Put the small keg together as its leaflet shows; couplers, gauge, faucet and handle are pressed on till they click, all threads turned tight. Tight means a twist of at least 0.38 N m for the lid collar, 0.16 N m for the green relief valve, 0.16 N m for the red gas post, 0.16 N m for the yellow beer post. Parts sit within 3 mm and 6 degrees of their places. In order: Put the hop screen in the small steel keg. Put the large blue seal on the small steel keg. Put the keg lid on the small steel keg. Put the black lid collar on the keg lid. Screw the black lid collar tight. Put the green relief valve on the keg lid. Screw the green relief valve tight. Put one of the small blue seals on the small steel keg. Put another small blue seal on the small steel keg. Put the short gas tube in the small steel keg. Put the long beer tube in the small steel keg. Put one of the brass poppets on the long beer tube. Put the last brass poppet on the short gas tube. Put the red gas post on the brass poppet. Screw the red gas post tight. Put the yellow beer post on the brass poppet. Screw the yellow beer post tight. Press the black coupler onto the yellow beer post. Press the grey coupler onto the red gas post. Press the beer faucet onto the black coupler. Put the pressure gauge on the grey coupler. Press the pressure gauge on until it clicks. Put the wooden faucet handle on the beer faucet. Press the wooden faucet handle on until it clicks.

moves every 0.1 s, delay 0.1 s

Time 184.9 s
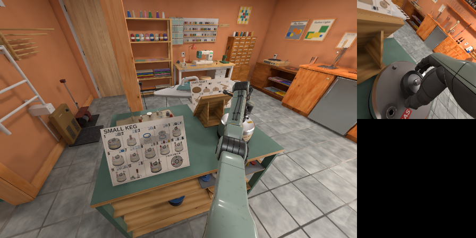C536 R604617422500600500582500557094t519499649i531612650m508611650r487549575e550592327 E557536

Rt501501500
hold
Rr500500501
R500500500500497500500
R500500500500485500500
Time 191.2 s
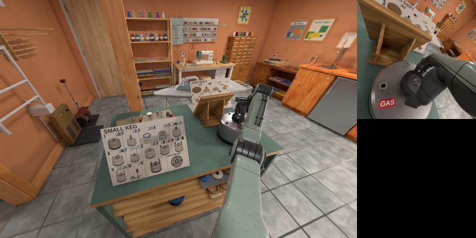C536 R604617421500600500521500598082t519503649i531604650m508604650r487548580e562591321 E557536

Rt501524499i499492500m500492499r500500496
Rt501524499i499490500m500490499
Rt501525499i499488500m500488499r500500497
Rr500500497
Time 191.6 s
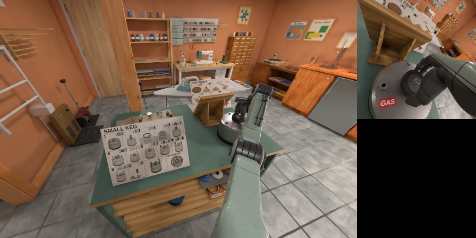C536 R604618421500600500521500598078t520506649i531604650m508604650r487548576e562591321 E557536

R500499500r500500497
Rr500501497
Rr500501497
R500499500500501500500
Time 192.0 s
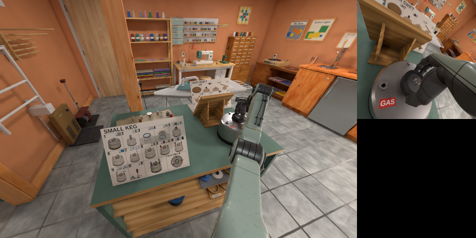C536 R604617421500600500521500598078t520506649i531603650m508603650r487549572e562591321 E557536

R500499500500508500500r500501497
R500499500500514500500
R500499500500510500500
R501499500t509525499r500502499
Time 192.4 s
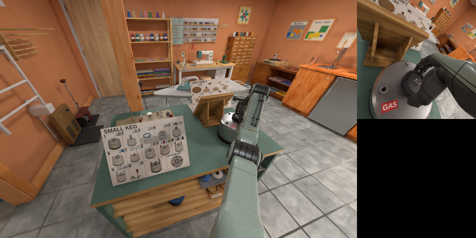C536 R604617421500600500533500594078t513507648i532603650m509604650r487550569e560593322 E557536

hold
Rt512525499
Rt509519500i497492500m499491499
Rt502506500i499497500m500497500
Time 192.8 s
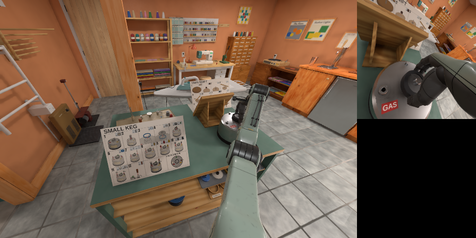C536 R604617421500600500533500594078t515507648i532603650m509603650r487552568e560594322 E557536

Rt498500500i501500500m500501500r500499500
Rt498500500i501501500m500501500
Rt499500500i500501500m500501500
Rt499500500i500501500m500502500
Rt500498500i500503500m500503500
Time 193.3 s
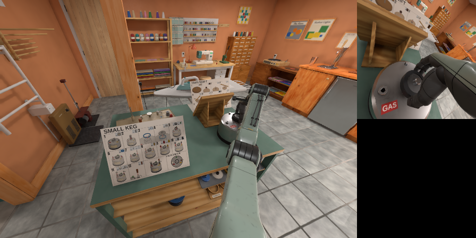C536 R604617421500600500534500594082t513504648i533605650m509605650r487551568e560594322 E557536

Rt502495500i499506500m500506500r500499503
Rt504496500r500499506
Rt505499501i498503500r500499506
Rr500499507
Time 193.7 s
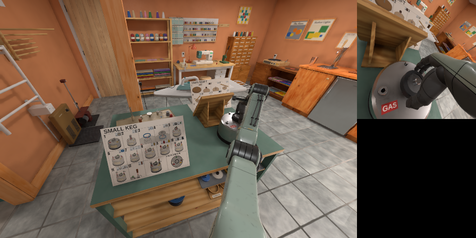C536 R604617421500600500534500594091t516500648i532610650m509611650r487550572e560593322 E557536

Rt502501500r500499506
Rr500499504
Rt501500500r500499502
hold
R500498500
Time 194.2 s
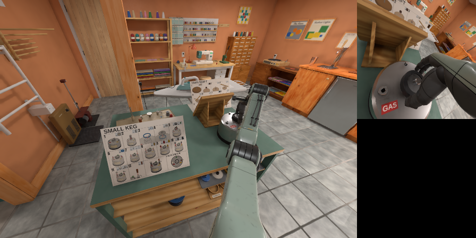C536 R604617421500600500534500594091t519501649i531611650m509611650r487548579e560593322 E557536

R500485500
R497471501500501500500
R485465503500503500500
R471465506500505500500
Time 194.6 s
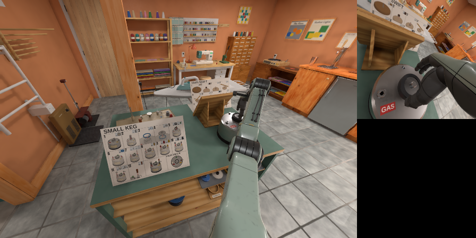C536 R603609422500600500536500593091t519501649i531611650m509611650r487548579e560589323 E557536

R463466509499506500500
R461468510499506500500
R461470510500506500500
R461471510500506500500
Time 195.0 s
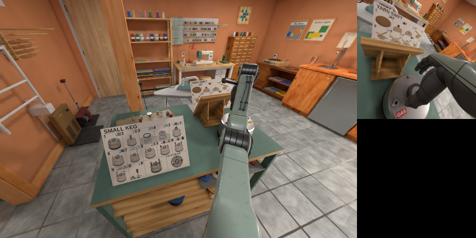C536 R587594426500600500544500590091t519501649i531611650m509611650r487548579e551583328 E557536

R460471510500505500500
R459472510500505500500
R460472510499506499500
R461474509499506500500
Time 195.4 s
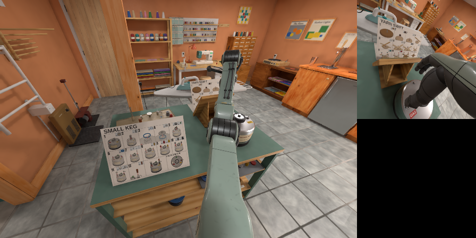C536 R568581430500600500552500585091t519501649i531611650m509611650r487548579e540575333 E557536

R466477508500504500500
R474482507500503500500
R481487505500503500500
R486491504
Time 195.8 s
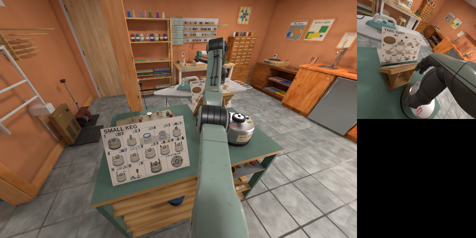C536 R555572434500600500558500582091t519501649i531611650m509611650r487548579e530562336 E557536

R493495502501501500500
R498498500
R500500500500500500500
hold
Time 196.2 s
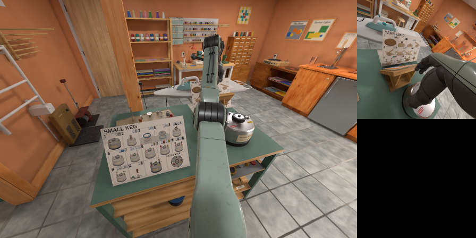C536 R552570435500600500559500581091t519501649i531611650m509611650r487548579e527559336 E557536

hold
hold
B498500498
B495500495
B492500491
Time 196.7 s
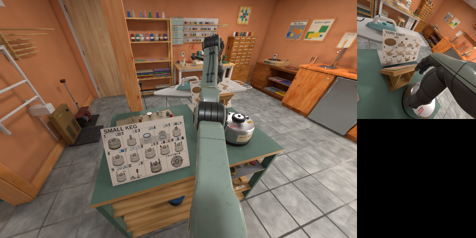C536 R552570435500600500559500581091t519501649i531611650m509611650r487548579e526559336 E557536

B489500487
B486500483
B482500480
R501499499 B479500476
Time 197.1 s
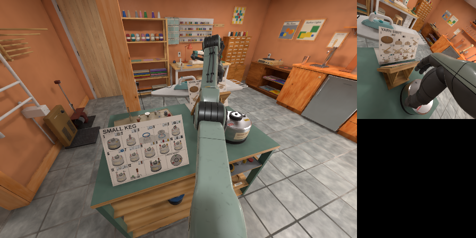C536 R552570435500600500559500581091t519501649i531611650m509611650r487548579e527559336 E557536

B476501473
B473501469
B470501468
B468501465
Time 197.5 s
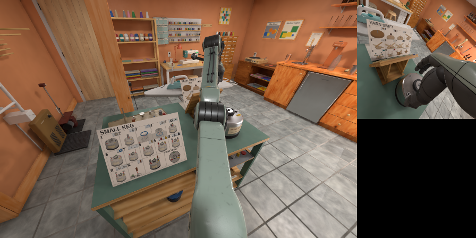C536 R552570435500600500559500581091t519501649i531611650m509611650r487548579e527559336 E557536

B465501461
R500500499 B462502457
R501500499 B459502454
B456502453
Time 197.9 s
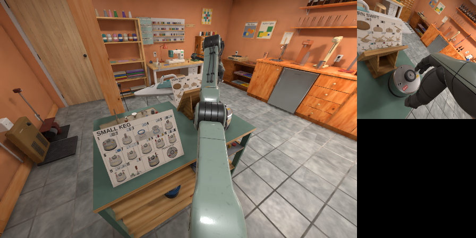C536 R552570434500600500559500581091t519501649i531611650m509611650r487548579e527559336 E557536

B454502451
B453502447
B451503445
B448503443
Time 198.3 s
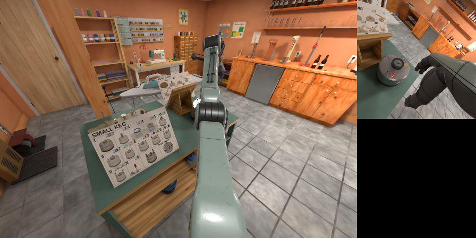C536 R552570435500600500559500581091t519501649i531611650m509611650r487548579e527559336 E557536

B446503442
B445503440
B443504437
R501500500 B442504436
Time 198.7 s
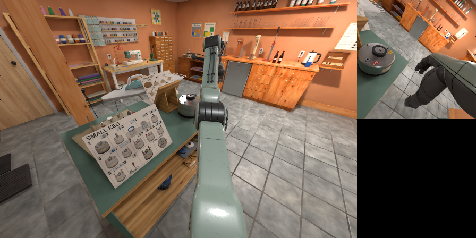C536 R552570435500600500559500581091t519501649i531611650m509611650r487548579e527559336 E557536

B441504436
B440504435
B439504434
B438504432
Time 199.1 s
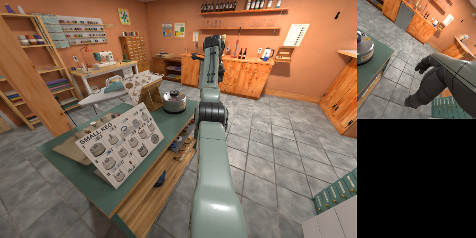C536 R552570434500600500559500581091t519501649i531611650m509611650r487548579e527559336 E557536

B437504431
B437505431
B437505431
B438505432
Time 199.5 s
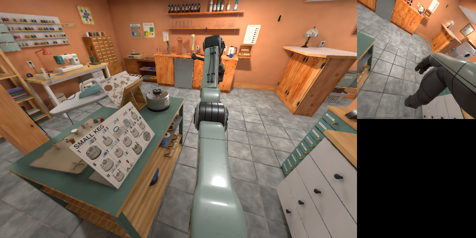C536 R552570434500600500559500581091t519501649i531611650m509611650r487548579e527559336 E557536

B438505433
B437505433
B438504434
B439504434
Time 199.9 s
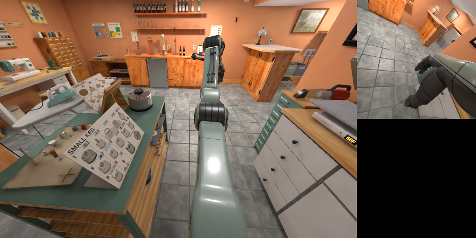C536 R552570434500600500559500581091t519501649i531611650m509611650r487548579e527559336 E557536

B440504434
B440504435
B442504437
B443504439
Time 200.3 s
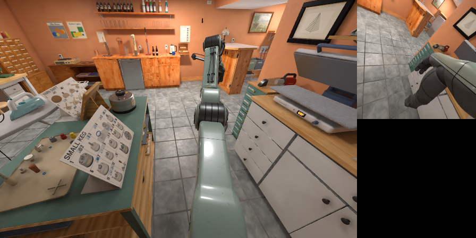C536 R552570434500600500559500581091t519501649i531611650m509611650r487548579e527559336 E557536

B444504441
B446504443
B448504445
B450503449
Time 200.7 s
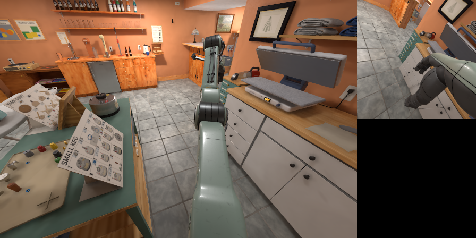C536 R552570434500600500559500581091t519501649i531611650m509611650r487548579e527559336 E557536

B452503452
B454503453
B456502456
R500500500 B459502460
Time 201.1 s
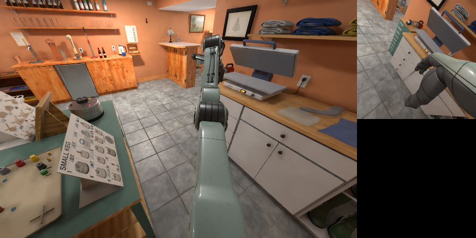C536 R552570434500600500559500581091t519501649i531611650m509611650r487548579e527559336 E557536

B461502461
B464502464
B466501468
R500500501 B469501472
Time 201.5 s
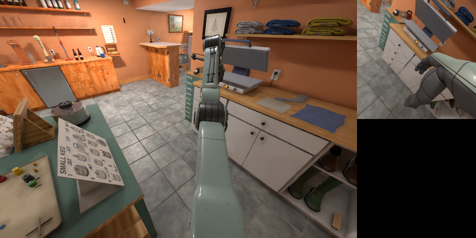C536 R552570434500600500559500581091t519501649i531611650m509611650r487548579e527559336 E557536

B472501474
R499500500 B475500477
B478500481
B481500482
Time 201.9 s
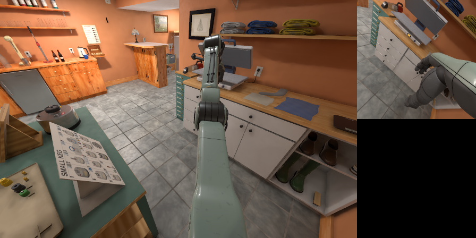C536 R552570435500600500559500581091t519501649i531611650m509611650r487548579e527559336 E557536

R499500501 B484500484
B488500487
B491500490
B494500492
